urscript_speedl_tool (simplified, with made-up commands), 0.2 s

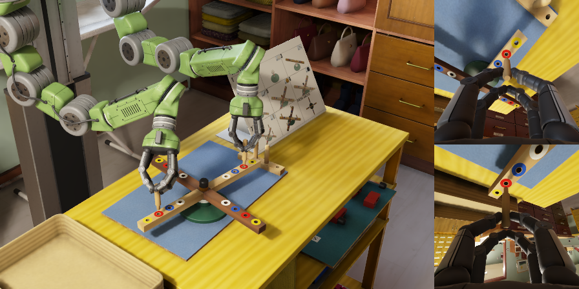R -148 825 1125, -10 71 -70, 99 1 -13, 8, tips 18 -13 146, 18 11 146, -18 4 145, -18 -5 145. L 83 831 1338, -2 98 -21, 99 0 -13, 7, tips 18 12 146, 18 -11 146, -18 -3 145, -18 6 145. Base. Camera 987, 0 53 85, 100 -1 0

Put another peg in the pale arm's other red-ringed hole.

right: speedl(in_tool([0.000, 0.002, 0.004, 0.00, 0.00, 0.00]), a=5)
right: rq_move(255)
right: set_thumb([0.000, 0.000, 0.000])
right: set_index([0.000, 0.000, 0.000])
right: set_middle([0.000, 0.000, 0.000])
right: set_ring([0.000, 0.000, 0.000])
left: speedl(in_tool([0.000, -0.002, 0.008, -0.01, 0.09, 0.00]), a=5)
left: rq_move(255)
left: set_thumb([0.000, 0.000, 0.000])
left: set_index([0.000, 0.000, 0.000])
left: set_middle([0.000, 0.000, 0.000])
left: set_ring([0.000, 0.000, 0.000])
set_base([0.000, 0.000, 0.00])
